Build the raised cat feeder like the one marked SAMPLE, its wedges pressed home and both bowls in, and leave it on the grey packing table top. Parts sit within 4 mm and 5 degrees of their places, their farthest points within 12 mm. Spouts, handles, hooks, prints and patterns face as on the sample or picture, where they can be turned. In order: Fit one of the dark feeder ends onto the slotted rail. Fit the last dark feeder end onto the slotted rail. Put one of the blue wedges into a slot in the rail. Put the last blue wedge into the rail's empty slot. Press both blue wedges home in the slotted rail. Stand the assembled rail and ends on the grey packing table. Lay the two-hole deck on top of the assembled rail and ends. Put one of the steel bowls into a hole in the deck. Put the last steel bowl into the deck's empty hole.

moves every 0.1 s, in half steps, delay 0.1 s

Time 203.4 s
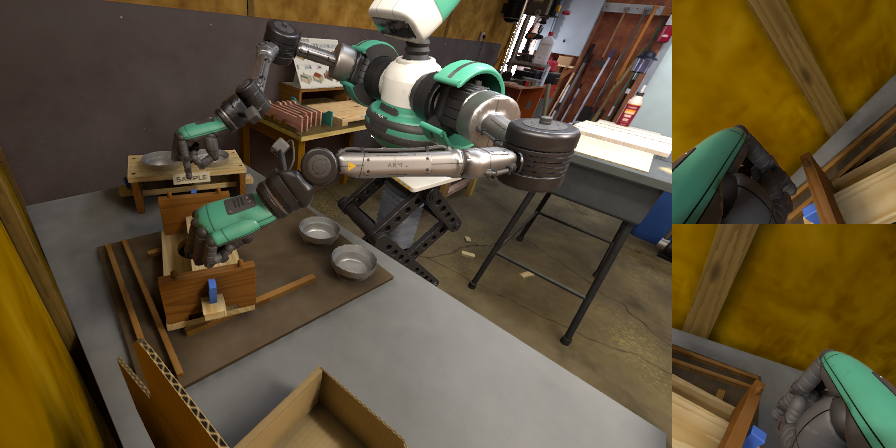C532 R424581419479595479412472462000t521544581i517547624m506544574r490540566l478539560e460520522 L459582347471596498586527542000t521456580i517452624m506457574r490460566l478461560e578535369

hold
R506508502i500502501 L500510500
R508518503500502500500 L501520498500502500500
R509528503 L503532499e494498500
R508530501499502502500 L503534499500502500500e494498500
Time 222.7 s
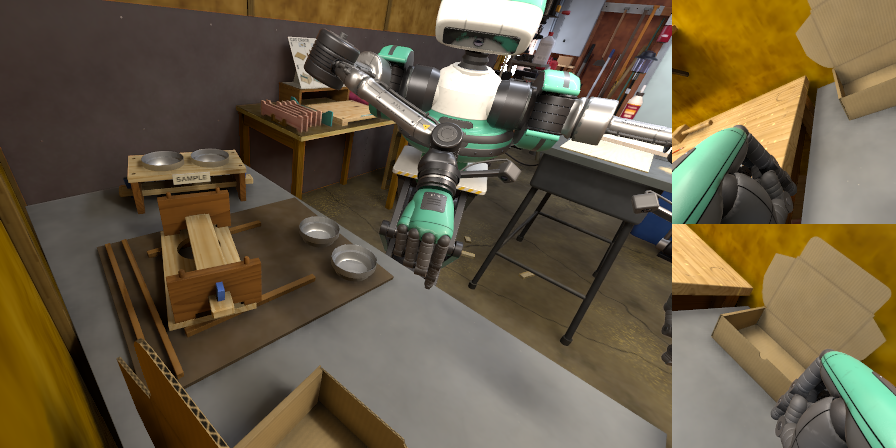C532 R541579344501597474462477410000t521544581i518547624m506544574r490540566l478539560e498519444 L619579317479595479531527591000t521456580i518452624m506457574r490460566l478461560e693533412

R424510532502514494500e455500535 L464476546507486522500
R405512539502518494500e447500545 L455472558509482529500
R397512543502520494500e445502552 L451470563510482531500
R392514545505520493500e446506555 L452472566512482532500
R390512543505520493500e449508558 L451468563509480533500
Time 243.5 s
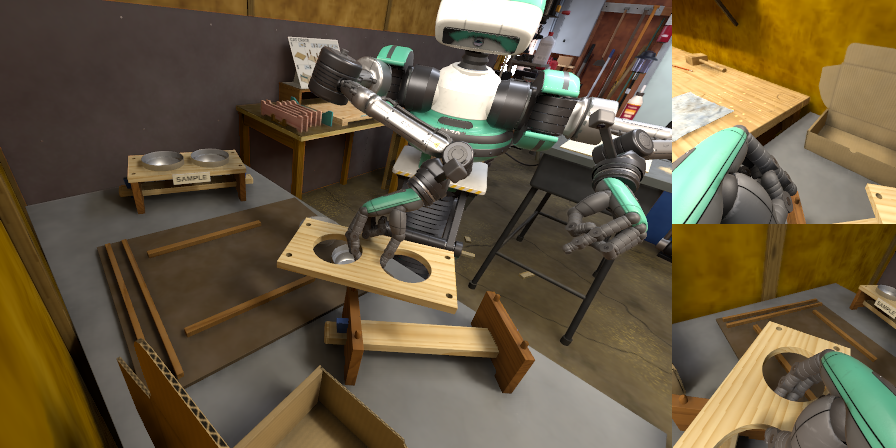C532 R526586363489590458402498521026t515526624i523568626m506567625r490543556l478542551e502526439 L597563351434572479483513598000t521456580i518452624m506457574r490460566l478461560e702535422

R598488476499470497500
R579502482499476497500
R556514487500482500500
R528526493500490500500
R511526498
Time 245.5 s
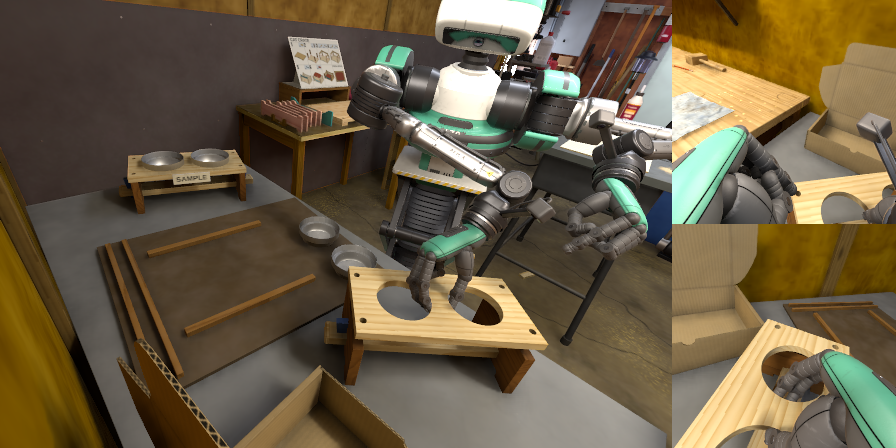C532 R551593346499589455400497497026t514525624i524567625m506567625r490543556l478542551e523535431 L597563351434572479483513598000t521456580i518452624m506457574r490460566l478461560e702535422

hold
R500500500
R499502502503502499500e500514500
R499504502503502497500e501520498
R499506502504504495500e500518500
hold
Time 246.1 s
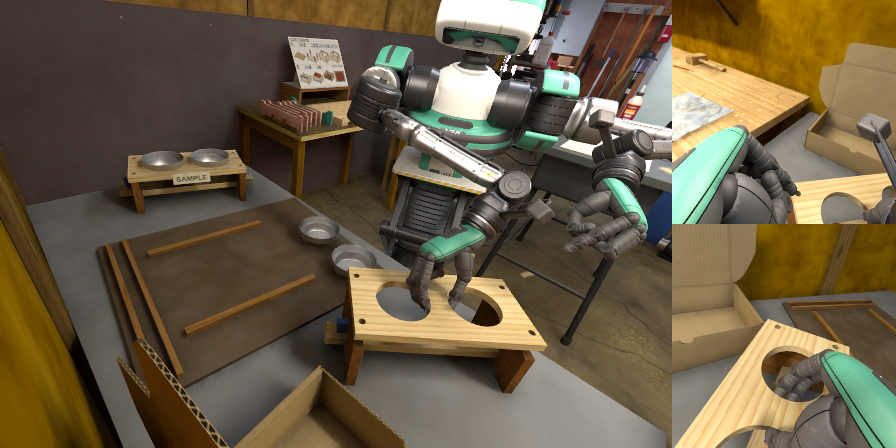C532 R551594346499590456400498497026t514525624i524567625m506567625r490543556l478542551e523537431 L597563351434572479483513598000t521456580i518452624m506457574r490460566l478461560e702535422

hold
hold
R500502500
R500508500e503516499
R500512500e502522501
R501512503t504531489e499522502
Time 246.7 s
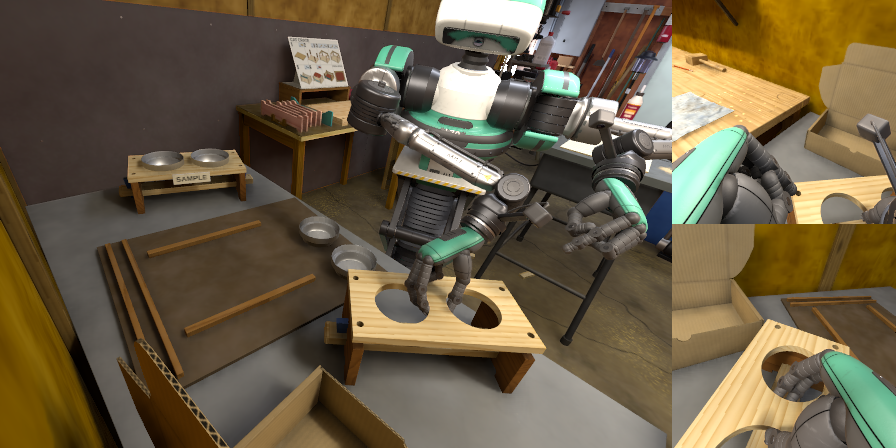C532 R551595346500590457400499499026t514525624i524567625m506567625r490543556l478542551e523539431 L597563351434572479483513598000t521456580i518452624m506457574r490460566l478461560e702535422

R501510503e499518502
R499508502e500516500
R500502500e500510500
hold
hold
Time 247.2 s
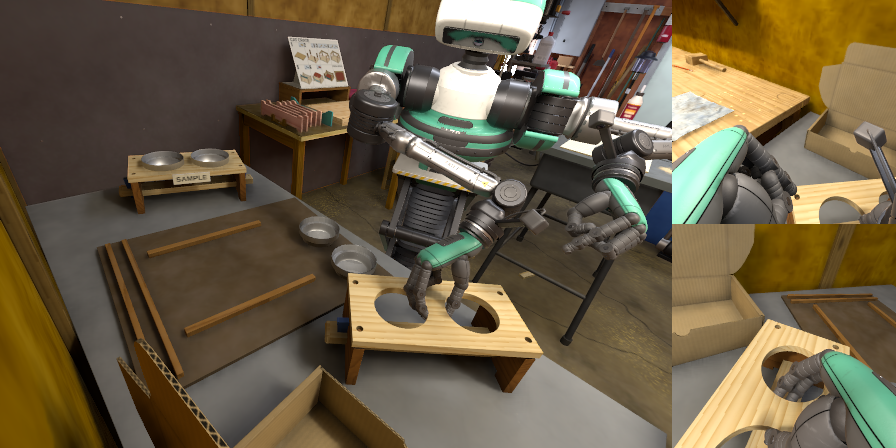C532 R551597346500590457400499499027t514525624i524566625m506566625r490543556l478542551e523543432 L597563351434572479483513598000t521456580i518452624m506457574r490460566l478461560e702535422

hold
R500504500t505532488
R500510500t504525492i498488496m500488495
Rt501509498i499496499m500496499e502514501
Rt500499500i500501500m500501500
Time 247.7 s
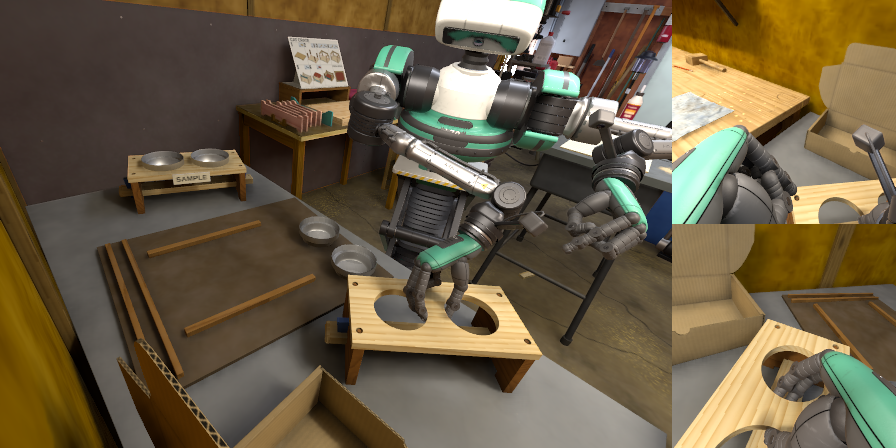C532 R551598346500590457400499499027t515525624i524567625m507567625r490543556l478542551e523544432 L597563351434572479483513598000t521456580i518452624m506457574r490460566l478461560e702535422

R500504500502500501500t500499500i500501500
Rt500498500i500501500m500502500
Rt500498500i500502500m500502500
Rt500494500i500506500m500505500r500499501l500499501
R499500502t500491500i500511500m500510500r500499502
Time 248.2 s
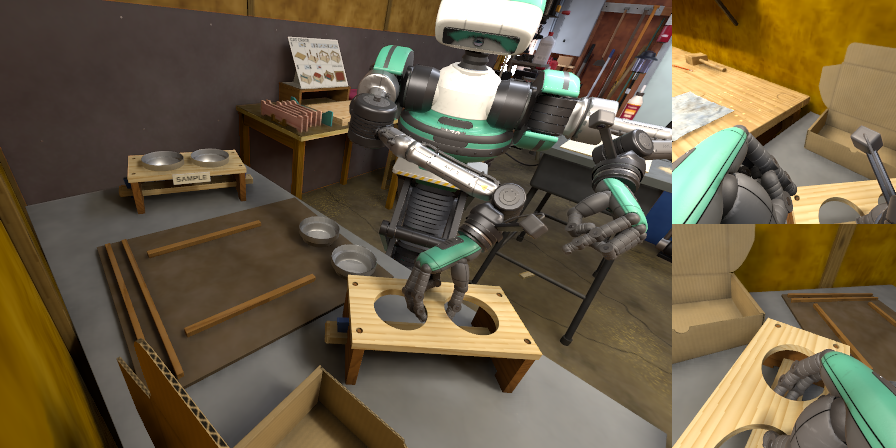C532 R551599346500591457400499499033t515522625i524570625m507570625r490543556l478542551e524545432 L597563351434572479483513598000t521456580i518452624m506457574r490460566l478461560e702535422

Rt500490500i500512500m500512500r500498506l501498505
Ri500507500m500508500r500499504l501499504
Rt500497500r500497504l501498504
Rr500498504l501499503
R500496500
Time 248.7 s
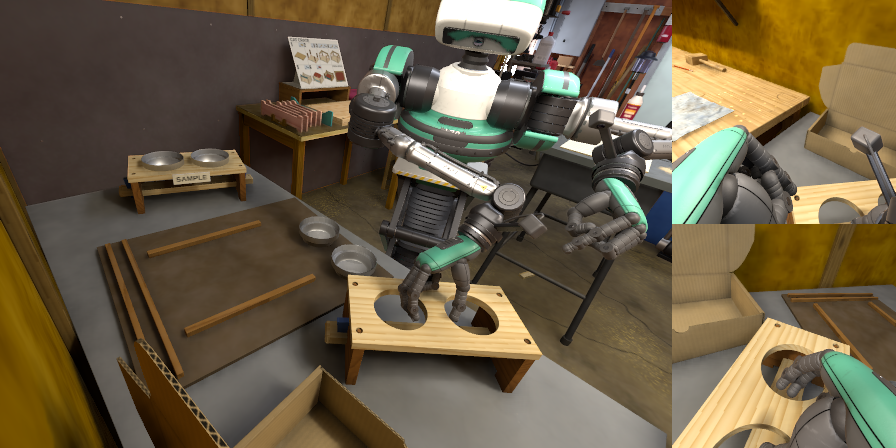C532 R551599346500590457400499499056t515511625i524582625m507582626r490540562l479539556e523545432 L597563351434572479483513598000t521456580i518452624m506457574r490460566l478461560e702535422

R500486500l500500502e497502501
R500470500t500503500i500497500m500497500r500501502l500500502e495504502
R496454505t500509500i500491500m500491500
R490444511502498501500t500512500i500488500m500488500
R473458528504492501500t500511500i499489500m500489500
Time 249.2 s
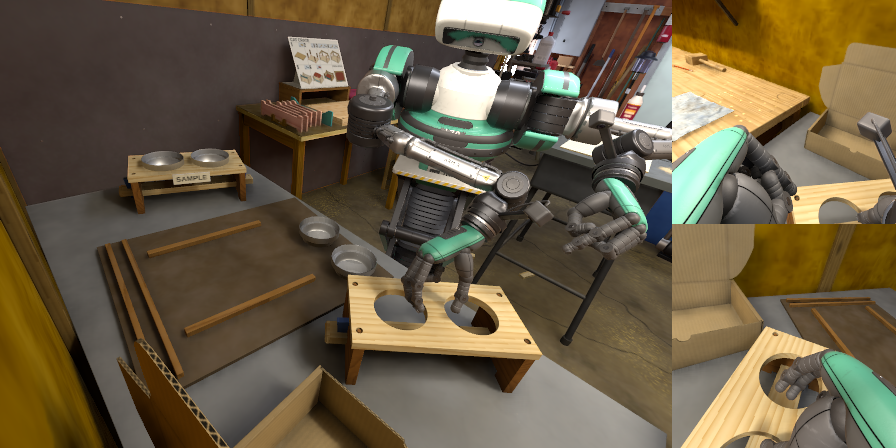C532 R550592346500591457400499499045t515516625i524576625m507576626r490540566l479539559e522545432 L597563351434572479483513598000t521456580i518452624m506457574r490460566l478461560e702535422

R456480550508486501500t500505500i499495500m500494500
R436500570512482502500t500504500i500497500m500497500
R425506581514480503500t500503499m500498499e391494554
R421510588515480501500t501512497i499493499m499493498r500500498l500501498e391492564
R421508588515478501500t500503500i500499500m500498500r499500500l500501500e397490573
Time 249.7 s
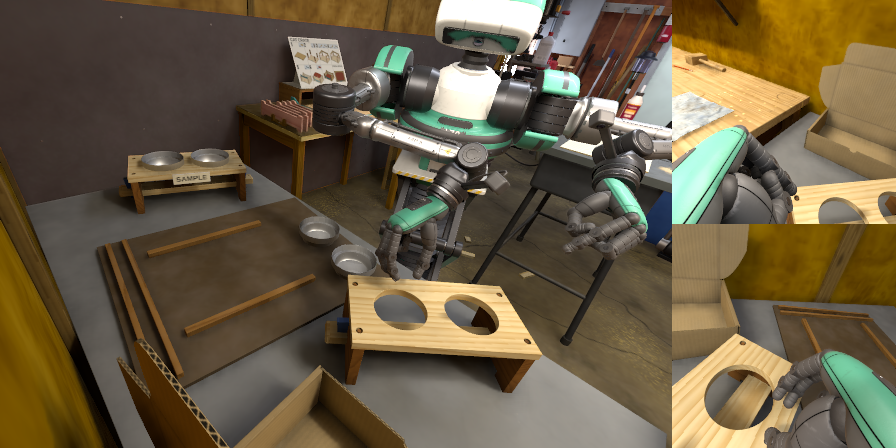C532 R537589361503594465401498485026t515526624i524567625m507567625r490540566l479539559e502543439 L597563351434572479483513598000t521456580i518452624m506457574r490460566l478461560e702535422

R420512590516478502500t501508498i499496499m500496499r500500499l500500499e405494580
R421512588516478502500t500495501i501503500m500504501r500500501l500500501e413492587
R421510588516478502500e422492595
R421512588516478504500e430492602
R423514589516478504500i500501501e439492608
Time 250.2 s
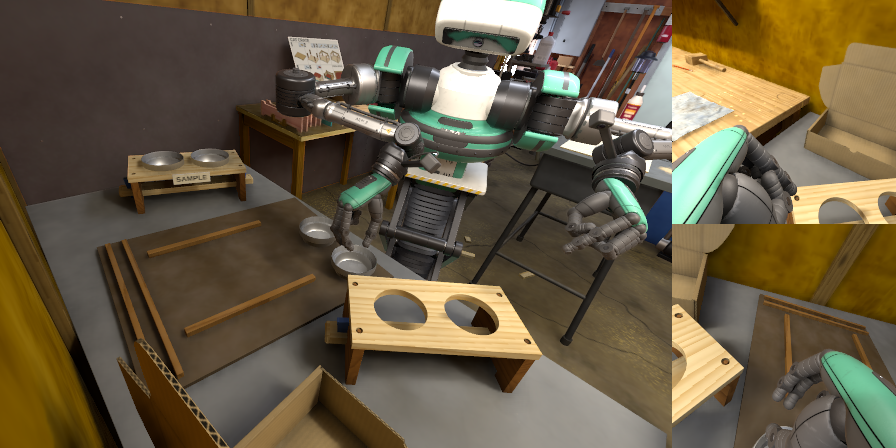C532 R517592384507597478406499466024t515528624i524566625m506566625r490540566l478539559e479541460 L597563351434572479483513598000t521456580i518452624m506457574r490460566l478461560e702535422

R423518587516478502500e449492611
R424518585516478502500e457492616
R424520585514478503500
R430522581514480503500
R438522571512484502500
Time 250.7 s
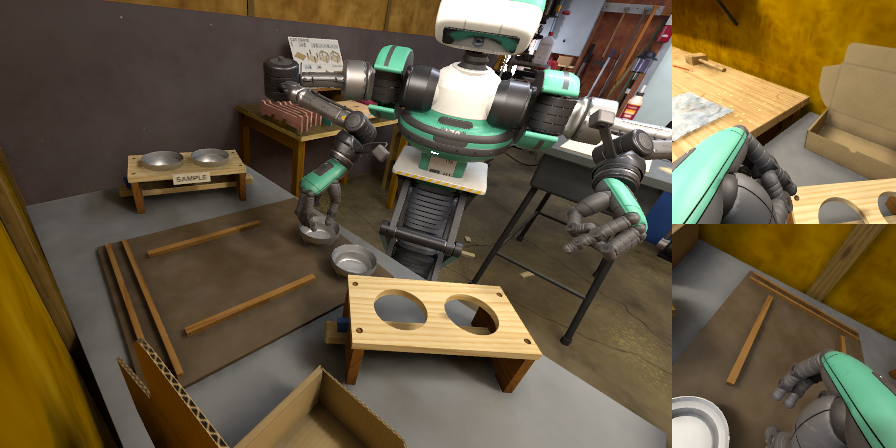C532 R498597406508599492414502449025t515527624i524567626m506567625r490540566l478539559e466539489 L597563351434572479483513598000t521456580i518452624m506457574r490460566l478461560e702535422

R455516552510488502500
R471510532506492500500
R486504514
hold
hold
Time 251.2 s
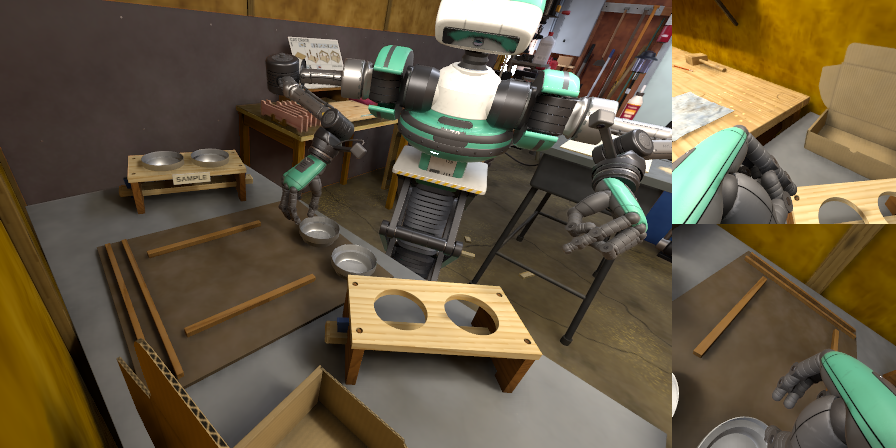C532 R489600416507600498419505442025t515527624i524567626m506567625r490540566l478539559e465539506 L597563351434572479483513598000t521456580i518452624m506457574r490460566l478461560e702535422

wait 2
Li500499500
Lt500499508i499491502m500500504
Lt498508529i499472505m499495523
Lt495532543i502458504m499472544l501500500
Lt495551533i505451498m501448543
Lt496545514i504471497m501449525
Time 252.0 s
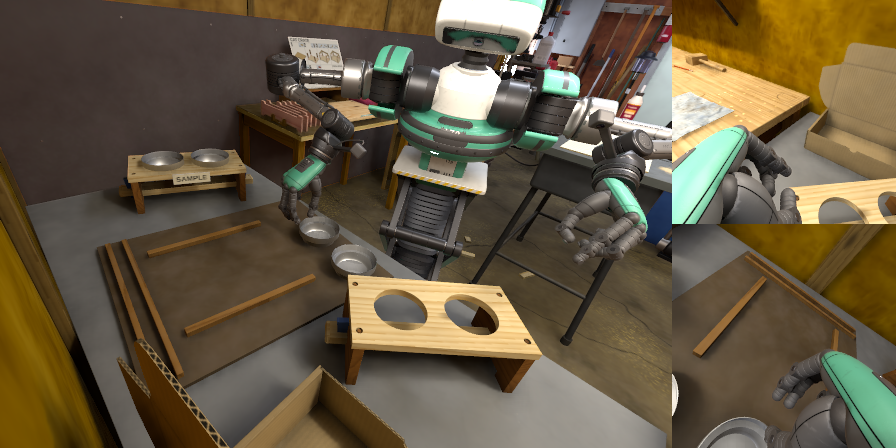C532 R489600416507600498418505442025t515527624i524567626m506567625r490540566l478539559e465539506 L597563351434572479483513598028t518474618i518420629m505442611r490460566l478461560e702535422

Lt499527500i503482496m501464507
Lt499511498i503493498m500483500
Lm500492500
hold
R500504500 Lt500496501i500505501m500505500
